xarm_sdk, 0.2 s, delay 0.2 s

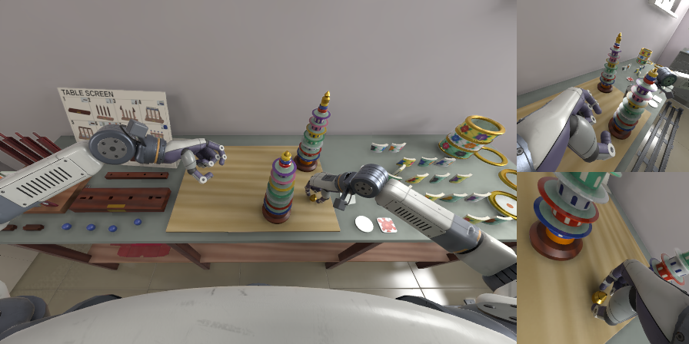R 452 -207 30, -1 1 -100, 71 70 0, 16, tips 15 25 124, 15 68 126, 6 43 74, -10 40 66, -21 39 59. L 406 106 240, -34 -66 -67, -89 46 -1, 20, tips 16 -22 106, 17 -71 108, 7 -43 74, -10 -40 66, -21 -39 59. Base. Head 0 52. Camera 125 0 599, 62 0 -79, 0 -100 0
right.set_servo_cartesian([452.3, -207.5, 30.0, 179.9, -0.6, 134.7])
right.set_gripper_position(142)
right.move_thumb(15.1, 24.7, 124.5)
right.move_index(15.1, 68.0, 126.1)
right.move_middle(6.4, 43.5, 73.9)
right.move_ring(-10.1, 40.1, 66.2)
right.move_little(-21.2, 39.0, 59.5)
left.set_servo_cartesian([406.5, 105.6, 240.0, -179.5, -47.7, -118.0])
left.set_gripper_position(178)
left.move_thumb(16.3, -22.3, 106.0)
left.move_index(16.7, -71.4, 107.7)
left.move_middle(6.7, -43.5, 73.7)
left.move_ring(-10.1, -40.4, 65.6)
left.move_little(-21.5, -38.6, 59.0)
base.move(0.0, 0.0, 0.0)
head.move(0.1, 52.0)

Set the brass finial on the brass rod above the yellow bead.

right.set_servo_cartesian([452.6, -207.9, 24.9, 179.9, -0.6, 134.8])
right.set_gripper_position(0)
right.move_thumb(15.1, 30.9, 124.5)
right.move_index(16.2, 58.5, 126.0)
right.move_middle(6.4, 43.7, 73.5)
right.move_ring(-10.1, 40.6, 65.4)
right.move_little(-20.9, 38.8, 59.5)
left.set_servo_cartesian([406.4, 105.5, 240.0, -179.5, -47.7, -118.0])
left.set_gripper_position(177)
left.move_thumb(16.6, -21.7, 106.4)
left.move_index(16.4, -72.1, 107.7)
left.move_middle(6.7, -43.7, 72.9)
left.move_ring(-10.1, -40.4, 65.5)
left.move_little(-21.1, -38.6, 58.6)
base.move(0.0, -0.1, 0.0)
head.move(0.2, 52.0)
